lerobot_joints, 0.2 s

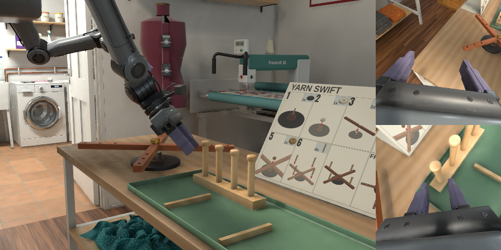R joints 9 84 -69 103 3 -48 -55, 339 -594 101, 46 -48 -75, -73 -69 0, 40. L joints 25 34 -27 103 -58 -16 -140, 538 83 286, 40 -72 -56, -90 -43 -9, 94. Torso joints 596. Base. Camera -208 -1422 331, 54 83 -17, 84 -55 0
{"right_j1.pos": 9.4, "right_j2.pos": 84.0, "right_j3.pos": -69.3, "right_j4.pos": 103.2, "right_j5.pos": 3.4, "right_j6.pos": -47.5, "right_j7.pos": -55.4, "right_grip.pos": 42, "left_j1.pos": 24.5, "left_j2.pos": 34.3, "left_j3.pos": -26.6, "left_j4.pos": 102.9, "left_j5.pos": -57.9, "left_j6.pos": -15.7, "left_j7.pos": -140.1, "left_grip.pos": 100, "t1.pos": 596.5, "forward.pos": 0.0, "left.pos": 0.0, "turn_left.pos": 0.0}

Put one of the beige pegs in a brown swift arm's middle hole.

{"right_j1.pos": 9.3, "right_j2.pos": 78.8, "right_j3.pos": -70.2, "right_j4.pos": 94.3, "right_j5.pos": 9.9, "right_j6.pos": -44.0, "right_j7.pos": -61.6, "right_grip.pos": 42, "left_j1.pos": 24.5, "left_j2.pos": 34.3, "left_j3.pos": -26.6, "left_j4.pos": 102.9, "left_j5.pos": -57.9, "left_j6.pos": -15.7, "left_j7.pos": -140.1, "left_grip.pos": 100, "t1.pos": 596.6, "forward.pos": 0.0, "left.pos": 0.0, "turn_left.pos": 0.0}
